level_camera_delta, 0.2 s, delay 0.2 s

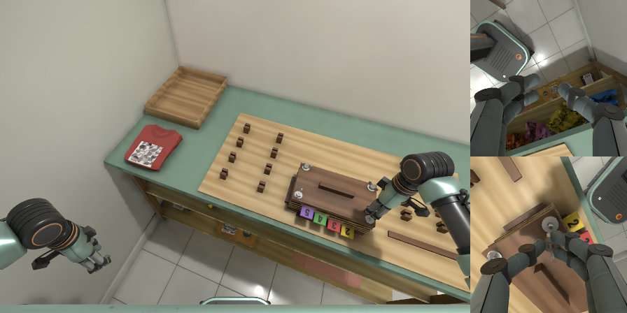R 425 668 279, 0 100 0, -76 0 -65, 6, tips 0 -12 145, 12 9 146, -12 12 147. L -362 653 148, 0 100 0, -61 0 79, 23, tips 0 21 146, 12 -19 147, -12 -20 147. Base. Head 0 54. Camera 1641, 0 81 58, 100 0 0

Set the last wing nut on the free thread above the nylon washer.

R504506495500500500494t500512495i500493497m500488495 L500500500500500500501t500500500i500500500m500500500 B500500500
